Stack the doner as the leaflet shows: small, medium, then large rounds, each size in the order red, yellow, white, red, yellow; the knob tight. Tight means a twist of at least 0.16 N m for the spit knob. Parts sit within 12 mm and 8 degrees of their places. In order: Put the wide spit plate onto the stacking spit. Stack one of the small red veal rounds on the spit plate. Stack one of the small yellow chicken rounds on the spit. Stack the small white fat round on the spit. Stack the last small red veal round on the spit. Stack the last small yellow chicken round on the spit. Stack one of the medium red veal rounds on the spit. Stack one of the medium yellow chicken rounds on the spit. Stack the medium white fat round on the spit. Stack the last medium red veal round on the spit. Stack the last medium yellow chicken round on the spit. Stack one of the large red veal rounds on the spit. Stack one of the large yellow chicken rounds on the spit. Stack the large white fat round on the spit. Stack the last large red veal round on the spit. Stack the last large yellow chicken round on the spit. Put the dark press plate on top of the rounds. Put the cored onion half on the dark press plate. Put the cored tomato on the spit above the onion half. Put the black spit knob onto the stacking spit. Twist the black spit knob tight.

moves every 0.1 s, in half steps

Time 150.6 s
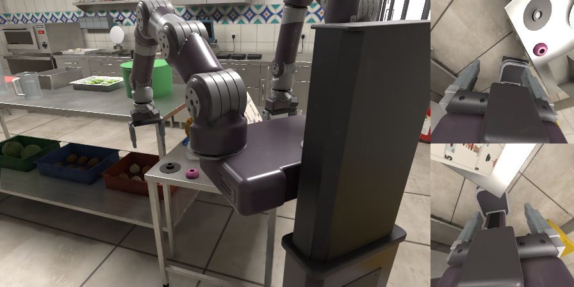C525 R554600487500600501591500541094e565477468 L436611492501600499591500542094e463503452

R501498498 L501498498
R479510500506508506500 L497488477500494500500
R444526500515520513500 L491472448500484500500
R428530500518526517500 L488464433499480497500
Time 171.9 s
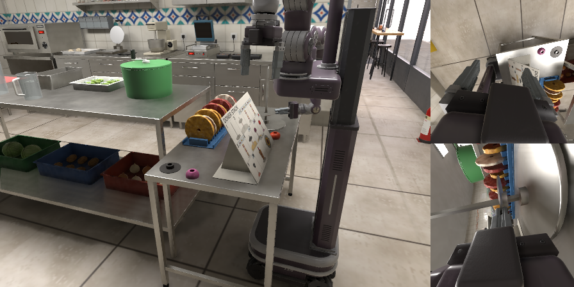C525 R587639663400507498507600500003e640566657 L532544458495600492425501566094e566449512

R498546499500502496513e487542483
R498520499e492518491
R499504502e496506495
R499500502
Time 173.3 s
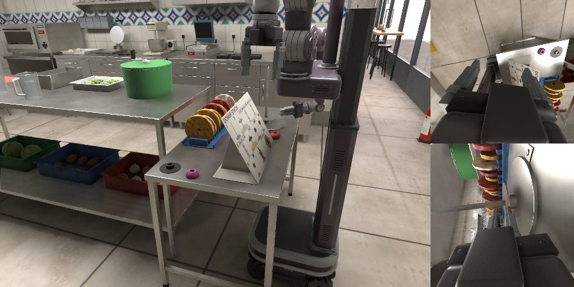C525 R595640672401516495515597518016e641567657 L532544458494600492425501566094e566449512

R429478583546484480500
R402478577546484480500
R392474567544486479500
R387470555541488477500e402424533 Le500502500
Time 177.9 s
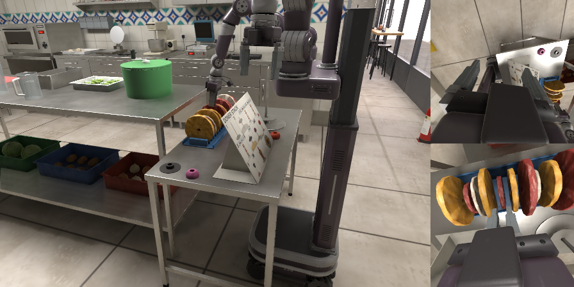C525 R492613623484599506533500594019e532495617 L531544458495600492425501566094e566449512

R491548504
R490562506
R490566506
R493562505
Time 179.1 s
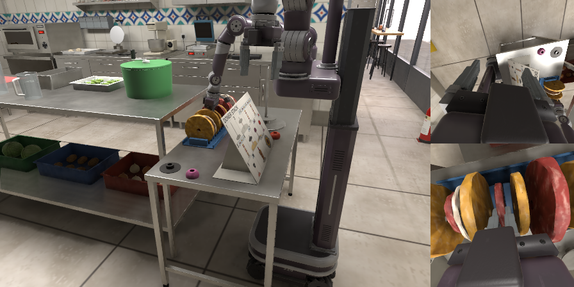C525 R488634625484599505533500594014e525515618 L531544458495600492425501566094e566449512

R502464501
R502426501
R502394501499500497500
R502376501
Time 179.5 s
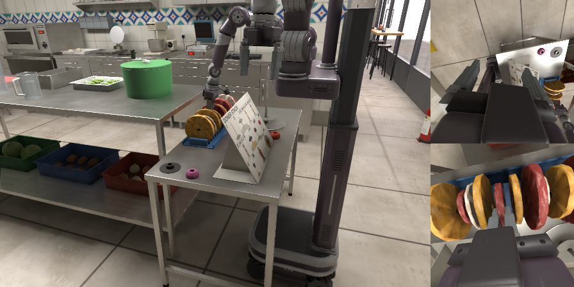C525 R488621625484599505533500594014e529502618 L531544458495600492425501566094e566449512

R505370499499500497500
R510372499499500502500
R524390498499504513500
R538412501498508527500
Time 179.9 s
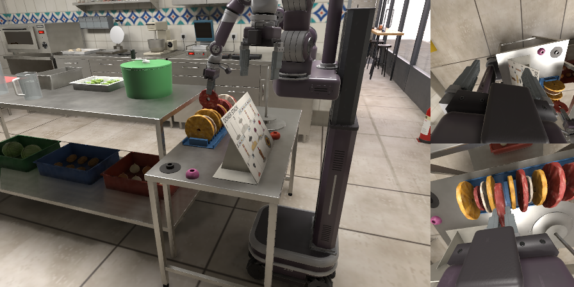C525 R490594624480598505534502594014e540481617 L531544458495600492425501566094e566449512

R550444517495516536500
R559468539494526543500
R568474558487528543500
R576468569478524543500
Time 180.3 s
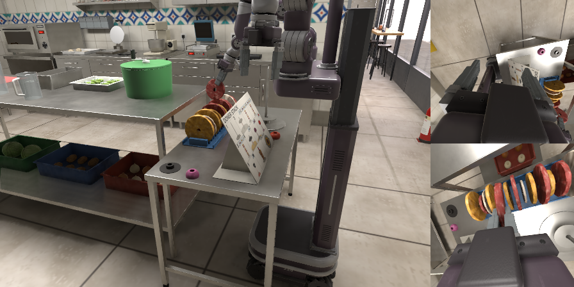C525 R500586630455589507544515588014e552469623 L532544458495600492425501566094e566449512

R579460571470522540500e569488588 Le500498500
R581452572465520537500e588492592
R585446568463518536500e605496586 Le502502501
R587442564461516535500e614500575 Le500498500
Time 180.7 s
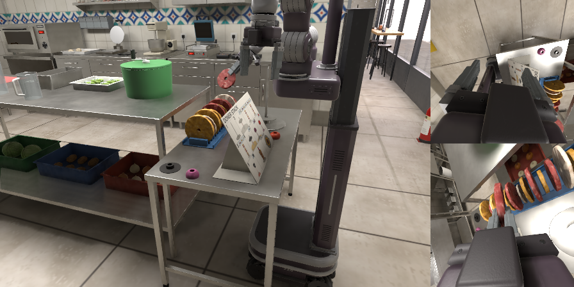C525 R520575647428570495547553571014e570467642 L531544458495600492425501566094e566450512

R590442559462516534500e612500567
R598444554463516532500e612506562
R604452548463518532500
R608460542462518534500
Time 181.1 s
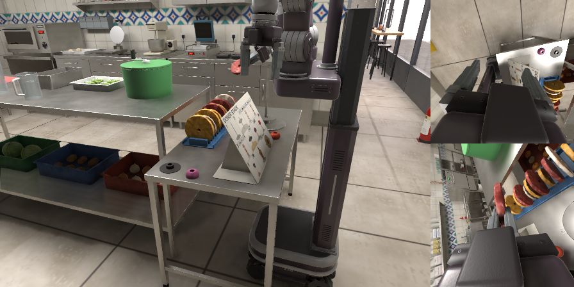C525 R542563658413547488537581546014e595468655 L532544458495600492425501566094e566449512

R612466535462518534500
R617474529463518532500
R616492519466520531500
R609512512467520529500
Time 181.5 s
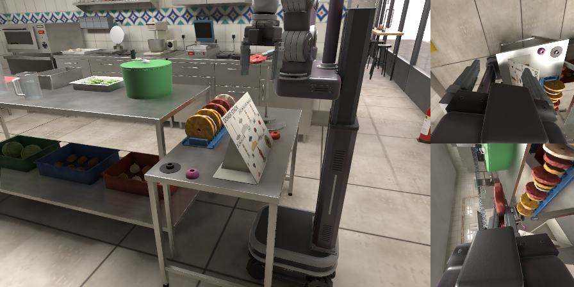C525 R564558663403524490522595520014e623478663 L532544458495600492425501566094e566449512

R582530506473516523500
R549538503481512517500
R521528503491506508500
hold
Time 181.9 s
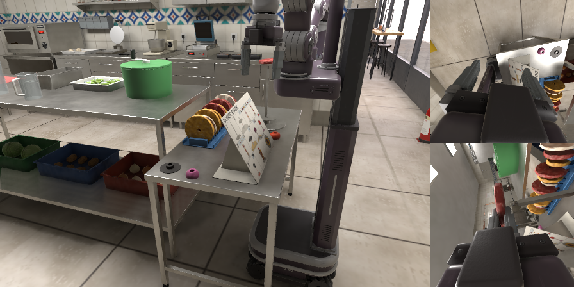C525 R581563664400506499506600500014e640492666 L532544458495600492425501566094e566449512

hold
hold
hold
hold
R498502499
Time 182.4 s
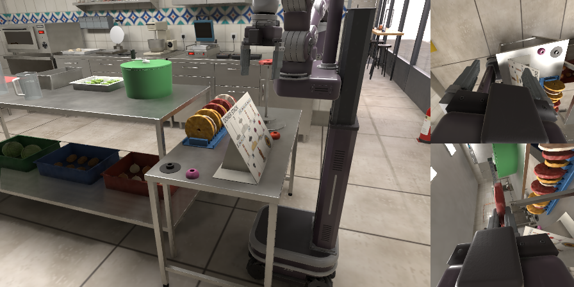C525 R581564664400507499507600500014e640492666 L532544458495600492425501566094e566449512

hold
hold
hold
R501504498
R502512497
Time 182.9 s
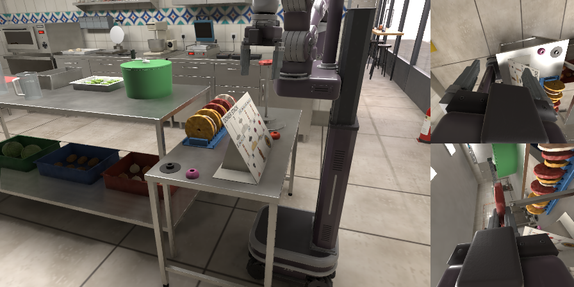C525 R581565664400507499507600500014e640493666 L532544458495600492425501566094e566449512

R501528498
R500544500
R498568499
R498588499
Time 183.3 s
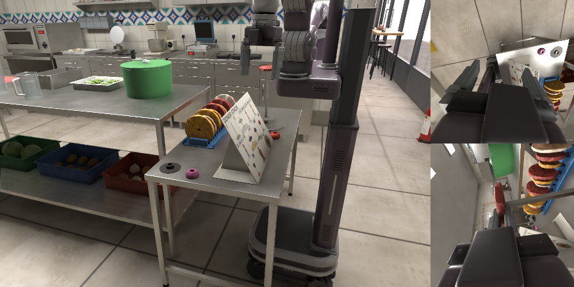C525 R581575664400506498506600500014e643504670 L532544458495600492425501566094e566449512

R498606499498502499500
R498616499
R498620499
R498620499
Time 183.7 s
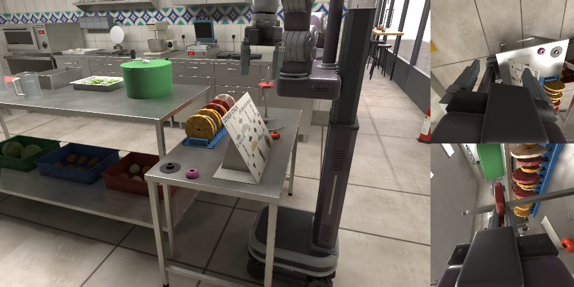C525 R581596664400506499506600500014e645529673 L532544458495600492425501566094e566449512

R498620499
R498620499
R497616498
R498606499
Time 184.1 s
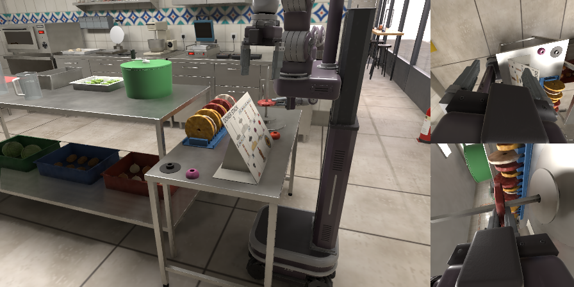C525 R581623664400505498505600500014e643555670 L532544458495600492425501566094e566449512

R498582499
R498556499502502497510
R500530500502500497506
R500512500
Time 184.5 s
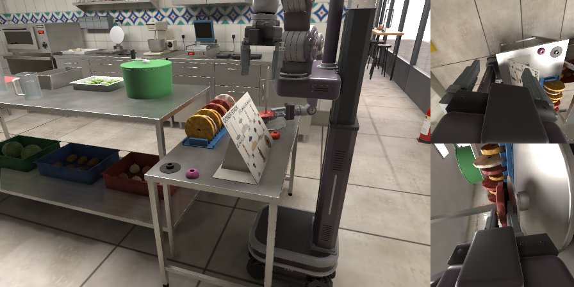C525 R581639663400506499506600500023e640568665 L532544458495600492425501566094e566449512

R499502502
hold
hold
hold
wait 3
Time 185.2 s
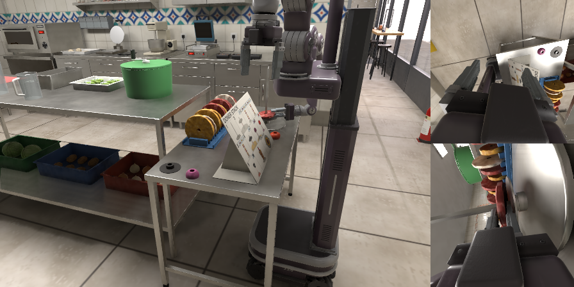C525 R581640664400507499507600500020e640568665 L532544458495600492425501566094e566449512

hold
R498498499
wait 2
R526496499
R548492505501500498500
R541474529514494492500
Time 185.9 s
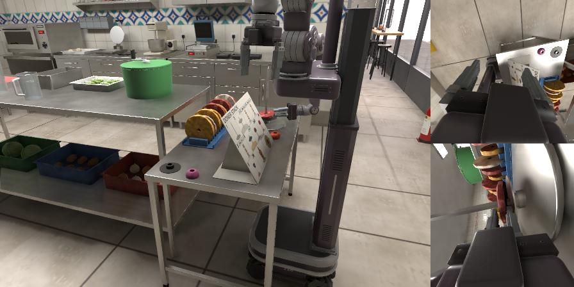C525 R586639664400508499508600501020e644567664 L532544458495600492425501566094e566449512

R517454554527486486500
R472450569535480479500
R430454573540480475500
R405460568541480473500
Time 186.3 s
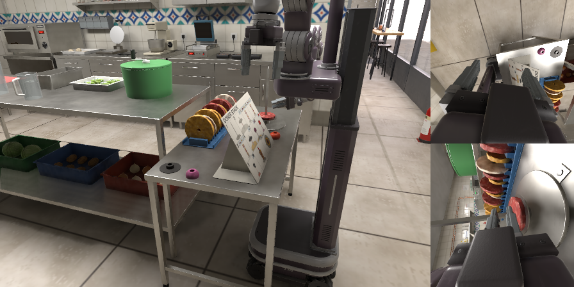C525 R582629678403524490521594527020e635548677 L532544458494600492425501566094e566449512

R396462560541482473500
R393464553541482473500
R390466547543484474500
R386466541544484472500
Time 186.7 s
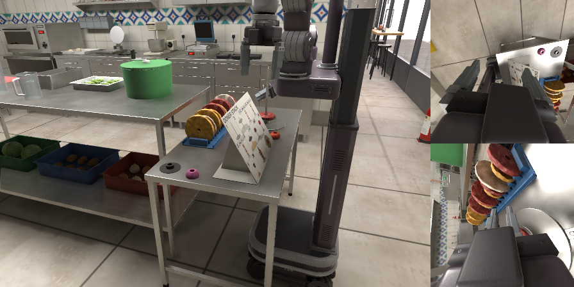C525 R558622690412547489533575557020e608527686 L532544458495600492425501566094e566449512

R385466531545484470500
R385466514548484470500
R389468491549486468500
R406476459545486466500
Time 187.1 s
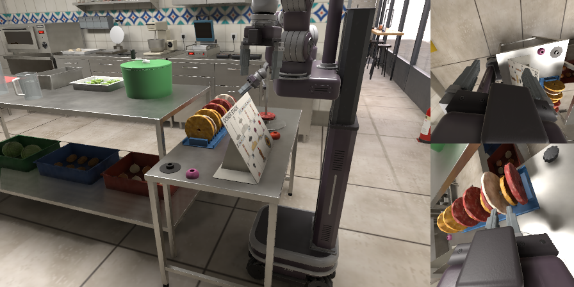C525 R533615694427568499538542582020e581509678 L532544459495600492425501566094e566449512

R427484430542486464500
R453498413535486467500
R471510410529486470500
R482516427522490478500
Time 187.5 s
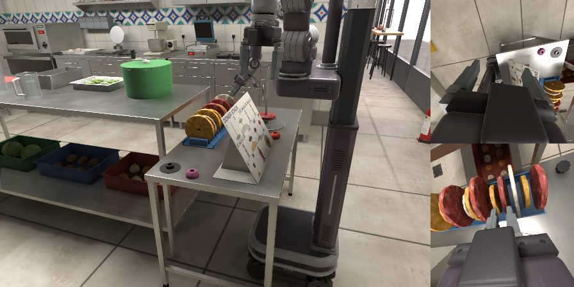C525 R521614679443581512536512592020e561499659 L531544458495600492425501566094e566449512

R488518449513494485500e459502451
R494512474507496492500e476504477
Re492500493
R502498501500500500500
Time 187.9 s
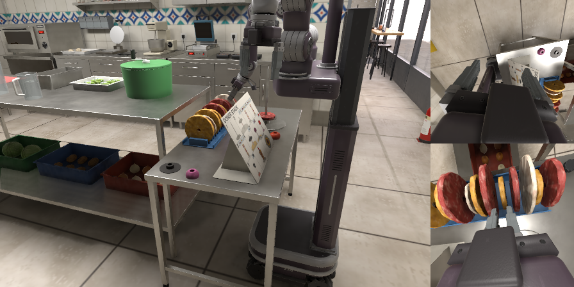C525 R518617669451585517533500595020e555500652 L531544458495600492425501566094e566449512

R502498501
hold
R500500500
R494510506
